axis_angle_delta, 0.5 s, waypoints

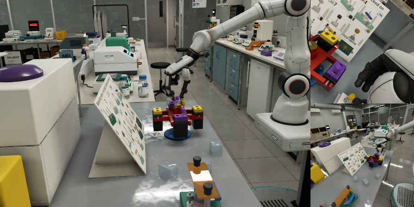R 597 -93 984, -1 1 -100, 100 -1 -1, 25, tips 21 44 176, 34 89 178, 9 90 178, -14 57 94, -30 55 85. Base. Camera 839 1198 1374, -10 -94 -31, -99 11 -2

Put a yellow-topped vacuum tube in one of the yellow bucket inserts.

position: 0.0 -0.1 -0.5; rotation: -0.91 -0.21 -0.36 0.6; thumb: 0.0 0.0 0.0; index: -0.1 -0.1 0.0; ring: 0.0 0.0 0.0; little: 0.0 0.0 0.0
base: 0.0 0.0 0.0
